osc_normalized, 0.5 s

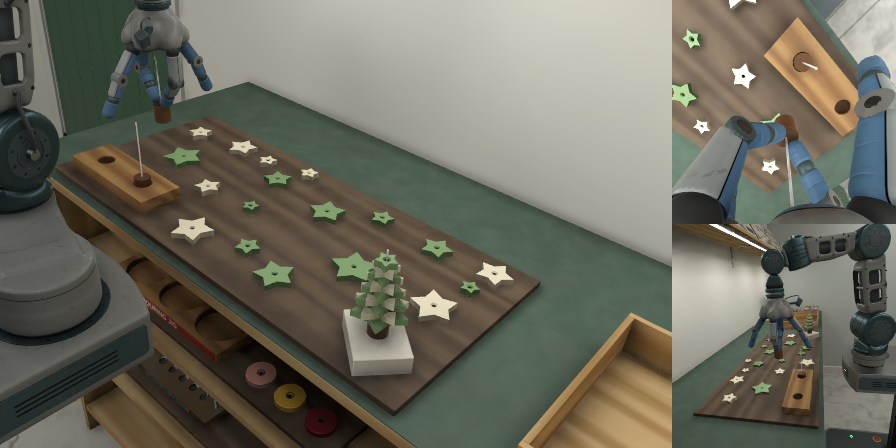R 419 240 175, 1 0 -100, 1 100 0, 10, tips 0 -11 157, 104 0 153, 0 18 158, -99 0 156. Base. Camera -202 -710 639, 64 54 -54, 67 -74 6

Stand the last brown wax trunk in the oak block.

[-0.362, 0.449, -0.399, 0.000, 0.000, 0.000, 1.00, 0.000, 0.000, 0.000, -0.033, 0.000, 0.015, 0.000, 0.000, 0.000, 0.000, 0.000, 0.000, 0.000, 0.000, 0.000]
